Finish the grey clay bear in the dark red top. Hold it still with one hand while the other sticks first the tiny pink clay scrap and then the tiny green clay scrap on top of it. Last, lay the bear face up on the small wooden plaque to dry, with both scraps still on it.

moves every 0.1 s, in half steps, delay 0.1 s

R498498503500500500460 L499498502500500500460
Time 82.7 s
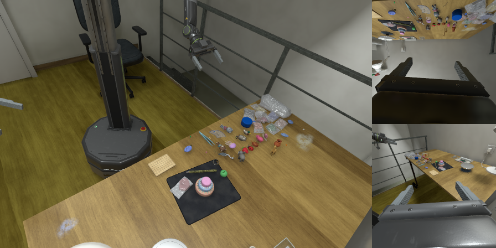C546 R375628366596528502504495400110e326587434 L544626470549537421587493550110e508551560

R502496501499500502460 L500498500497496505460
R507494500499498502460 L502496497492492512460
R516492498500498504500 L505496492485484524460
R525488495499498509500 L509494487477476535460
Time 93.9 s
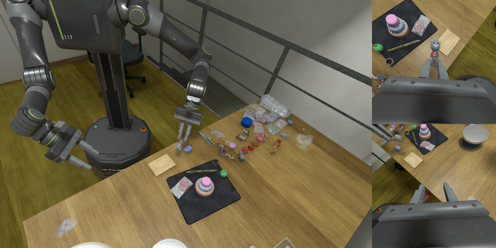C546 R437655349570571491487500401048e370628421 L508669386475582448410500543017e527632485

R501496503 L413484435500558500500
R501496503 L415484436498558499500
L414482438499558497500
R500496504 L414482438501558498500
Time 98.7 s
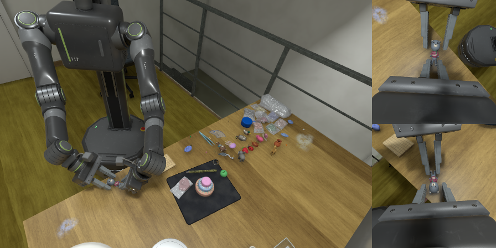C546 R447689347570571491487500401040e375646418 L457690346443582507512500599027e479647416

hold
hold
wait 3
R497496508
hold
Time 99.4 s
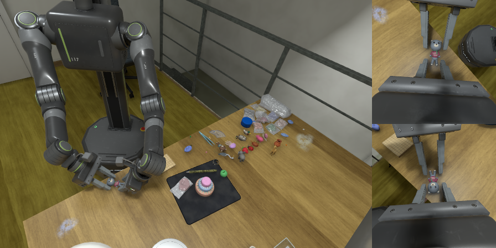C546 R447689347570571491487500401040e375647419 L457690346443582507512500599032e479647416

hold
hold
R496498507500500500482 L506486506
R497496508 L516472505501498498500
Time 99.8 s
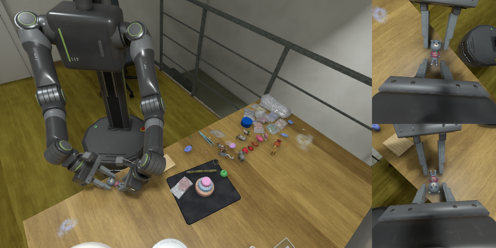C546 R447689348570571491487500401040e375647419 L457689346443582507513500599032e480647416

L534454506499488497500
L553448510500476496486
L567464522503458492500
L570484531502442489500
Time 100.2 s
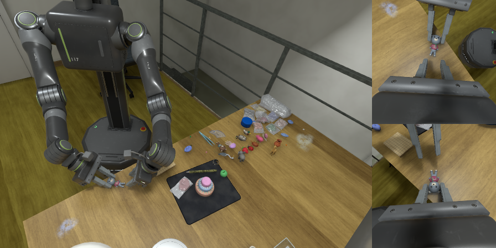C546 R447689348570571491487500401029e375648419 L468680348446584497493499600032e490650421

L571496538503434488500
L572498539503432488500
L572500539505432489500
L572500539508432491500
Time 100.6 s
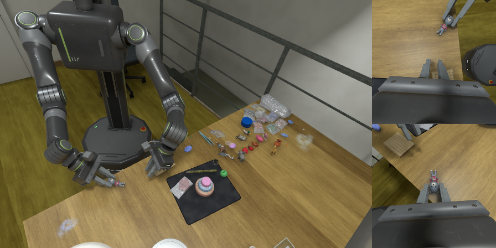C546 R447689348570571491487500401026e375648419 L485680356462589475445500583018e504658438

L573500542511432490500
L575498543511432490500
L575498543512432493500
L573498545510432495500
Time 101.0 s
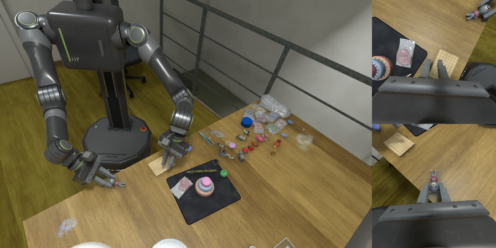C546 R447689348570571491487500401026e375647419 L502680365484593468410499544018e514659450

L572498546512434496500
L571498548514432497500
L571498548514432500500
L571498548513432501500
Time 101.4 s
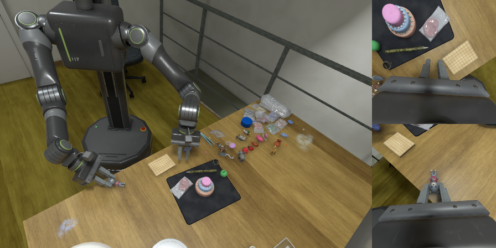C546 R447689348570571491487500401026e375647419 L518680375501597474400499494018e522655457

L570498550512432503500
L569498549511432505500
L567498550513432506500
L564500548513436506500
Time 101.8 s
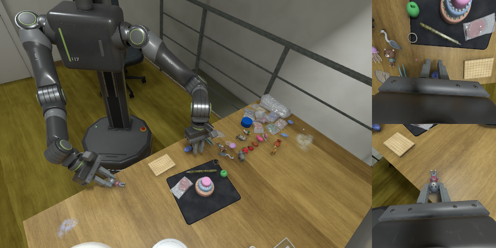C546 R447689348570571491487500401026e375647419 L534680386508599486417499444018e529648463

L551512535508450505500
L535526523505466503500
L519526512502482501500
L505520503
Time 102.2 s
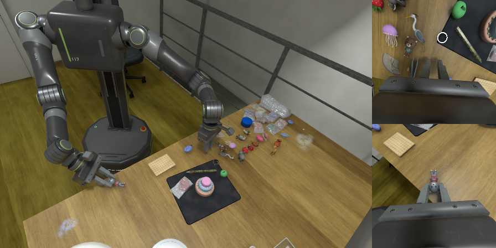C546 R447689348570571491487500401026e375647419 L543685391508599493436500423018e531647466

L499512502
L497506501
hold
L499498502
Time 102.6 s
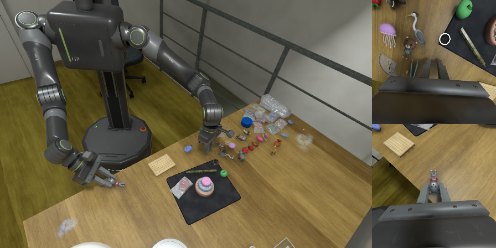C546 R447689348570571491487500401026e375647419 L543688391508599493436500423018e530648466

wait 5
L497504501500502500500
L498510499
L498512499500502500500
L497512501
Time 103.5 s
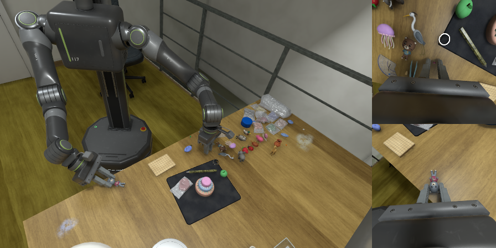C546 R447689348570571491487500401026e375647419 L543689390508599493435500424018e529649466

L497508501
L499504502
hold
hold
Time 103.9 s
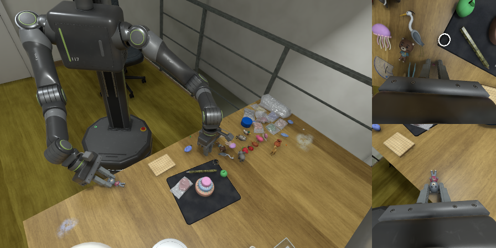C546 R447689348570571491487500401026e375647419 L543691390508599493434500424018e529650465

L498498503
L498496503
hold
hold
hold
L499496502500500500489
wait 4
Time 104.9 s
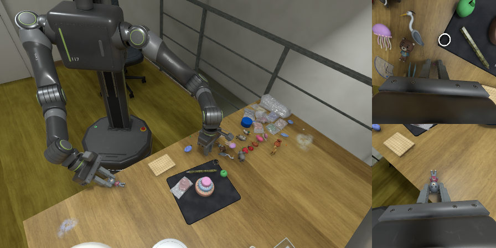C546 R447689348570571491487500401026e375647419 L543691390508599493434500424017e529650466

hold
hold
hold
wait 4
L495484504
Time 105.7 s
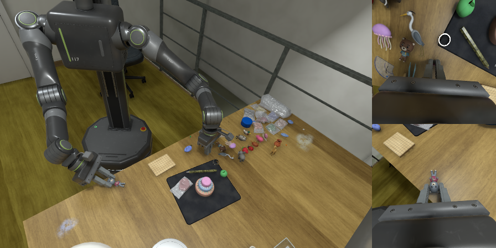C546 R447689348570571491487500401026e375647419 L543691390508599493434500424007e529650466

L492468505498502499500
L484450499497510498500
L471442493497520498500
L453458477493538496500
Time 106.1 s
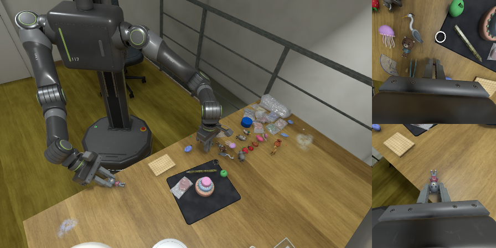C546 R447689348570571491487500401026e375647419 L540682390508599491429499430007e531646465

L436480463490556494500
L430494457490564494500
L428498456490566494500
L427498458488564497500
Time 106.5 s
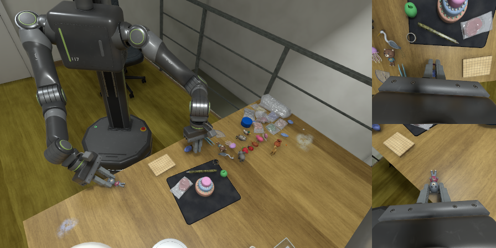C546 R447689348570571491487500401026e375647419 L525679380506598480405500470007e525652460

L427498458487564499500
L425496457486564500500
L424496459486564500500
L423498460486566503500
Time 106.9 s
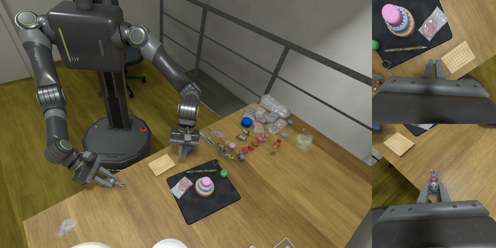C546 R447689348570571491487500401026e375647419 L509679371494595470402499518007e518657454

L423496460488566504500
L423496460490564505500
L422496462488564507500
L423496465489564510500
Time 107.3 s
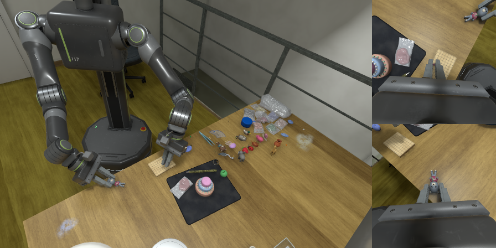C546 R447689348570571491487500401026e375647419 L492679362474592470423499564007e509660445

L425496466489566510500
L423496467491566511500
L423496467494564510500
L425496469495564511500
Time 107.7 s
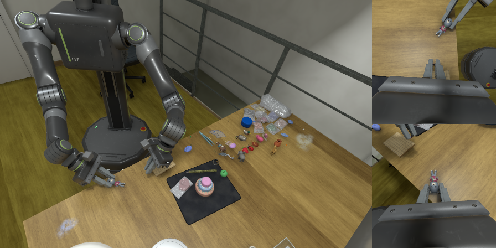C546 R447689348570571491487500401026e375648419 L475679354454587482463499593007e498657432

L426496471497564512500
R497498505 L426498474497560512500
L431504477498554511500
L445514489498536506500
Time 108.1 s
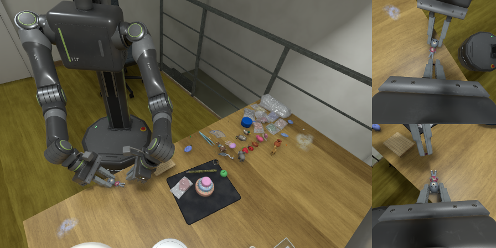C546 R447689348570571491487500401026e375648419 L460679347442582506508499600007e483646416

L458522499499518502500
L472522506
L482514505
L491508503
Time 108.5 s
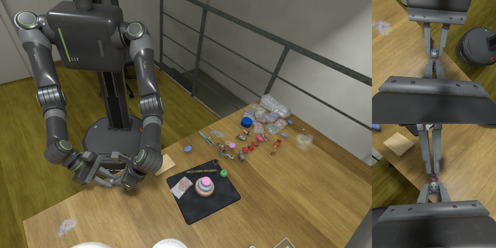C546 R447689348570571491487500401026e375648419 L453684347442581510517500599007e478646415

L495504504
hold
L498498503
hold
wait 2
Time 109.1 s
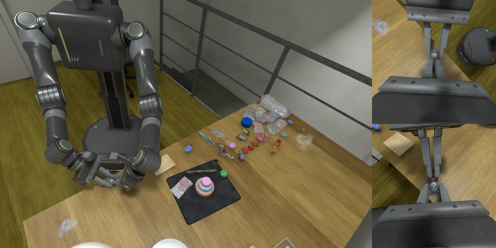C546 R447689348570571491487500401026e375648419 L452685347442581510516500599007e478646415

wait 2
L495502504
L492506505500502500500
L494508506
L495504504
L497502505
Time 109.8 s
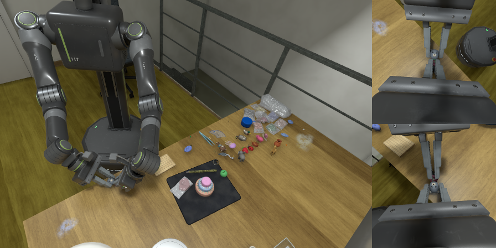C546 R447689348570571491487500401026e375648419 L452686347442581511517500598007e477647415

hold
hold
hold
L495500504
hold
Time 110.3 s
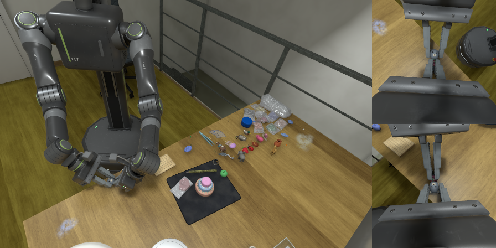C546 R447689348570571491487500401026e375648419 L451687347442581510517500599007e477647415

hold
hold
L495498504
L495496504
hold
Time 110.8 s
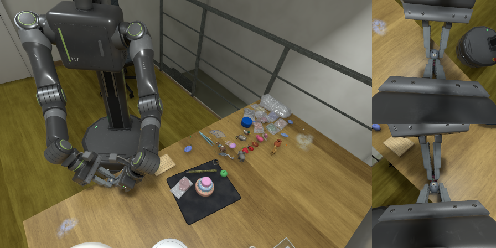C546 R447689348570571491487500401026e375648419 L451687347442581510517500599007e477647415

hold
L498498503
hold
L498500503
hold
hold
L498500503500500500512
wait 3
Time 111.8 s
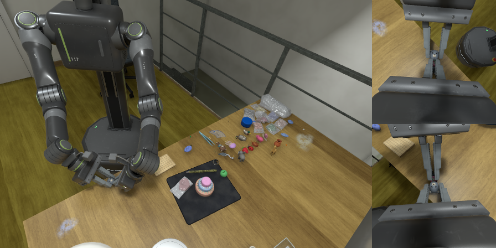C546 R447689348570571491486500401026e375648419 L451687347442581511517500598007e477647415

hold
hold
L498496503
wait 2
L508486503
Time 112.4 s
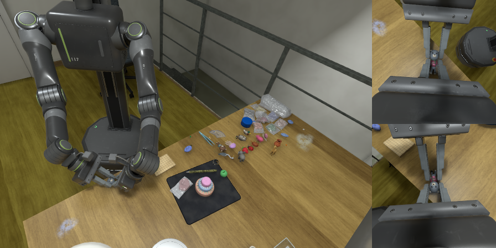C546 R447689348570571491487500401026e375648419 L451687347442581511517500598019e477647415

L519476503
L539466513498498499500
L556464527499494497500
L566478549499490497500
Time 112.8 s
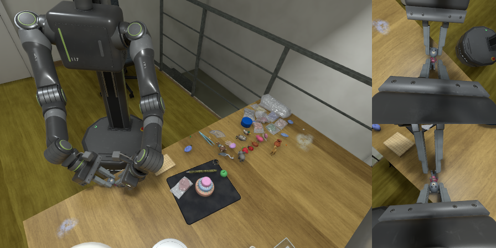C546 R447689348570571491487500401026e375648419 L458682349443581509516500599019e484647417

L567494569499486497500
L570500580500486496500
L570500580500486496500
L570500580500486493500
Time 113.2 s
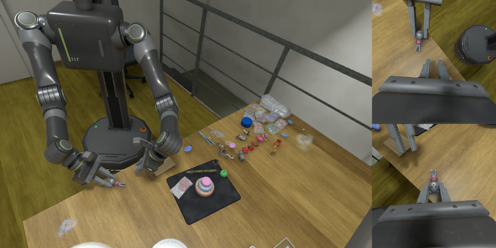C546 R447689348570571491487500401026e375648419 L473680363445583503506500600019e500657434

L570500580500488493500
L569500578501490491500
L572502577501492487500
L572502580500496481500
